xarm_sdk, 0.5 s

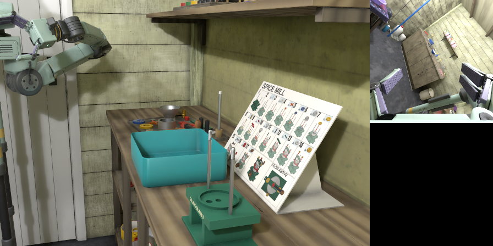R 188 -337 397, -87 -48 -13, -35 41 84, 120. Base. Camera 222 -1627 448, 39 89 -25, 92 -40 1
arm.set_servo_cartesian([188.2, -337.2, 397.5, 98.6, -31.3, -65.5])
arm.set_gripper_position(850)
base.move(0.0, 0.0, 0.0)

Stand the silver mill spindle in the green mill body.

arm.set_servo_cartesian([382.2, -384.5, 429.4, 86.4, -5.3, -15.6])
